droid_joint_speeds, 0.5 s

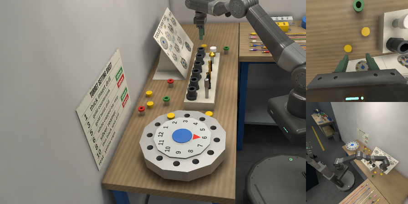R joints 64 66 25 0 89 -38, 326 -688 113, 0 0 -100, 44 90 1, 52. Torso joints 454. Base. Camera 781 919 895, -5 -80 -60, -98 16 -13

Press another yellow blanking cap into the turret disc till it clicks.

[0.08, 0.27, -0.30, 0.00, 0.05, -0.17, 0.53, 0.000, 0.000, 0.000, 0.000]
